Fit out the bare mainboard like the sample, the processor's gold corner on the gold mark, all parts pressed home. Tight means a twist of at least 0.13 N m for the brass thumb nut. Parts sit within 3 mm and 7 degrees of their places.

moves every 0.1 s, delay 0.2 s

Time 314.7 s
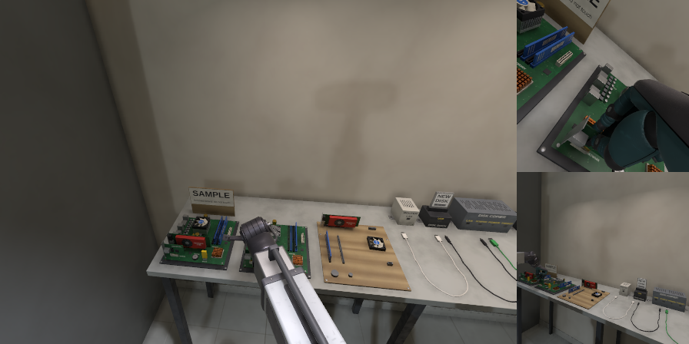C531 R495677406497600498510502599000t515543620i524552620m506553622r492529564l483531557e507626355

R501506500
hold
hold
hold
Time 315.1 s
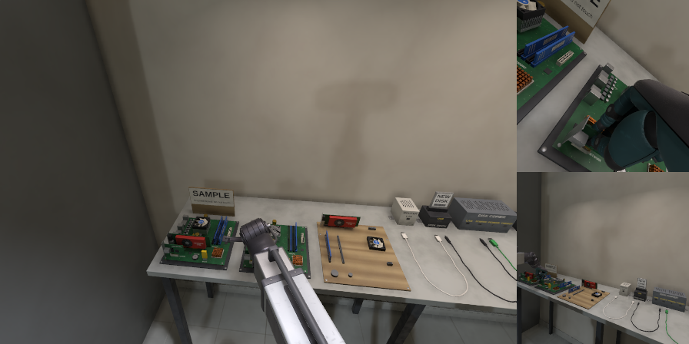C531 R495677406497600499510501599000t515543620i524552620m506552622r492529564l483531557e507627355

R500506501
R500508501
R501510500
R502511500t511547457
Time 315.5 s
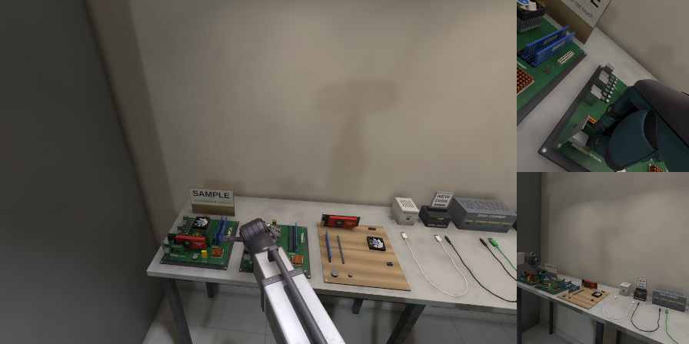C531 R494677406497600499510501599000t515543620i524552620m506552622r492529564l483531557e507627356

R502513501
R501514501
R501514500
R501513500
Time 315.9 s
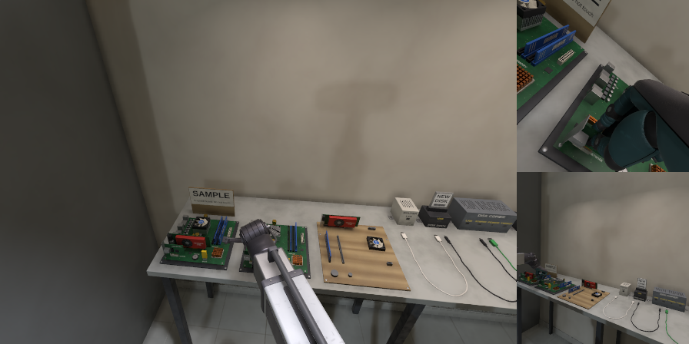C531 R495679407497600499510501599000t515543620i524552620m506552622r492529564l483531557e507628356

R501512500
R501506500
R501501500
R501500500
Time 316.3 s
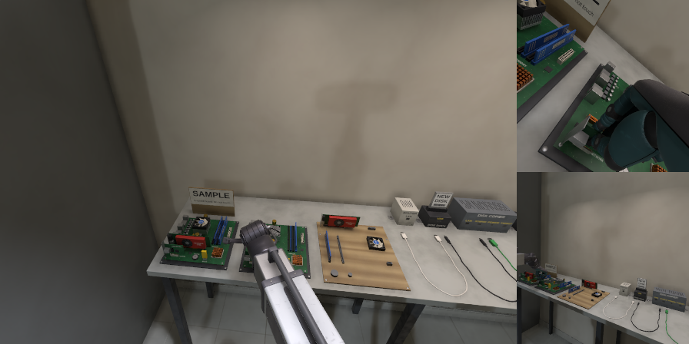C531 R495679407497600499510502599000t515543620i524552620m506552622r492529564l483531557e507628356

hold
hold
R501500500t505529483i496485493m498485491r500500499l501500500
R501499500t500499500i500499500m500499500r500500499l500500499
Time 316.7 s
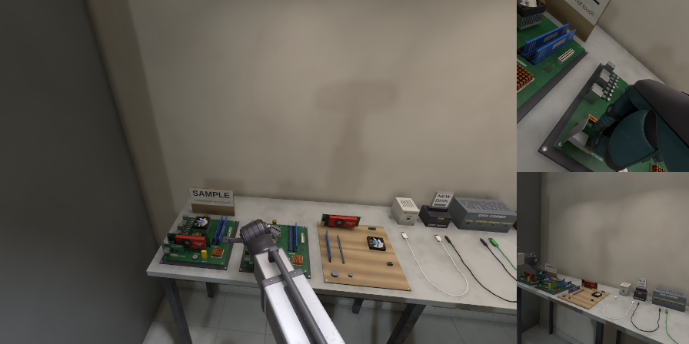C531 R495679406497600499510502599000t515543620i524552620m506553622r492529564l483531557e507627355

Ri500501500m500501500r499500500l500500501
Rr499500500l500500501
R501500501t500501499i499500500m500501499r500501500
Rt500500499i499501500r501500500
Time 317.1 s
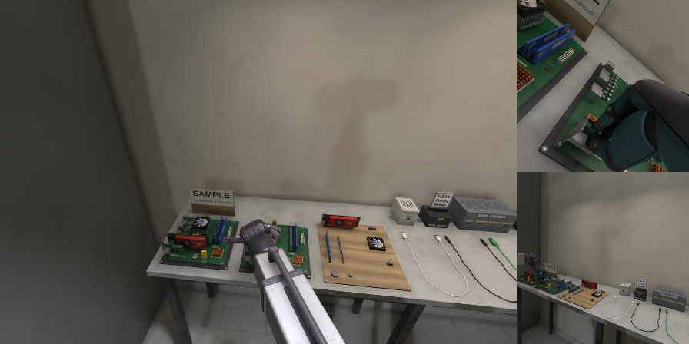C531 R495678405497600498511502599000t515540621i524554621m507555622r492529565l483531557e507627355

Rt500496499i500504501m500505499
Rt500493500i500508502m500507501r499500506l500500506
Rt500494501i500506501r499501507l500500505
R501499501m500504501r499501505l500501509
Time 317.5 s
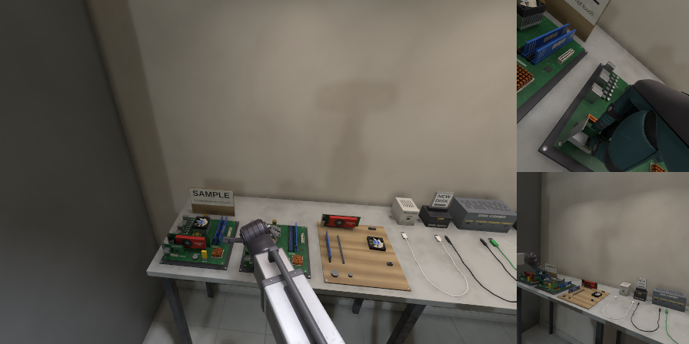C531 R495678405497600498511502599007t515536620i524558622m507559622r492529566l483531558e507627355

R502493501500499500500i500502500r500501503l500500504
R505487501500497500500r500501503
R515483504500491500500r500501503l500501502
R527481508500484499500r500501503l500501502
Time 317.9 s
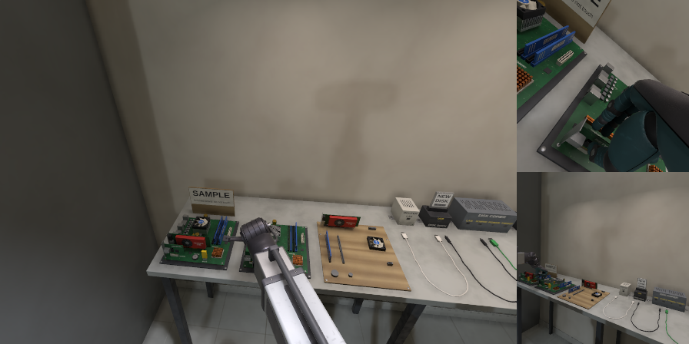C531 R496674406497600498506502600015t515533621i523563623m507563623r492530574l482531565e508625355

R538484511500477500500r500501503l500501505
R546491513500473500500
R550496514501470500500
R550500514501469500500
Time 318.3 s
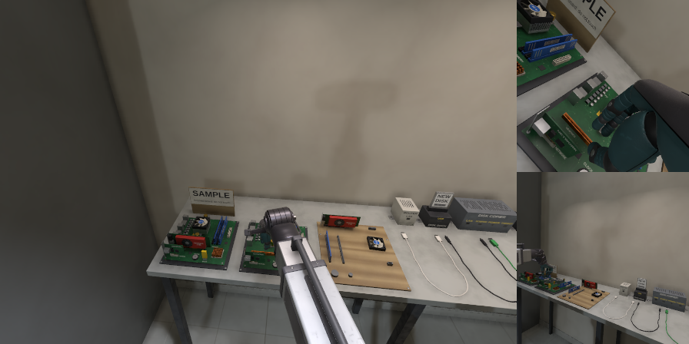C531 R511669410499600497476502597015t515533621i523563623m507563623r492531577l482532569e527619361

R550503514501469499500
R550504514501469499500
R550506514501470500500
R550508514501470500500
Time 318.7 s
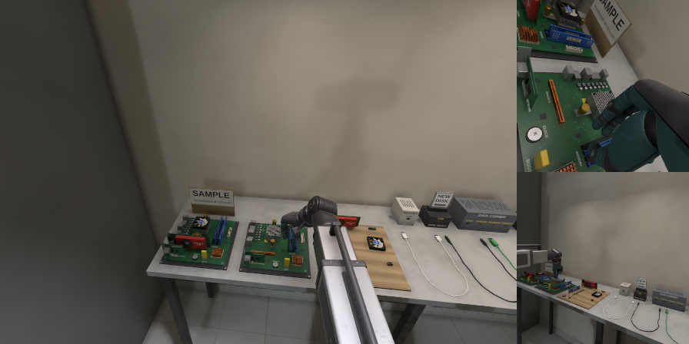C531 R536670417500600499430501572015t515533621i523563623m507563623r492532578l482532570e553620373

R549509513500470500500
R549510513500470500500
R546511513500472499500
R542511512500475499500
